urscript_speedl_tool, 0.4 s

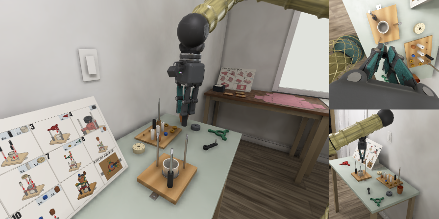R 75 171 469, -1 100 0, -45 -1 89, 14. Base. Camera 423, 1 35 94, 100 -3 0

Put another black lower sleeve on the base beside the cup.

speedl(in_tool([-0.003, -0.041, 0.025, 0.00, 0.00, 0.00]), a=5)
rq_move(235)
set_base([0.000, 0.000, 0.000])
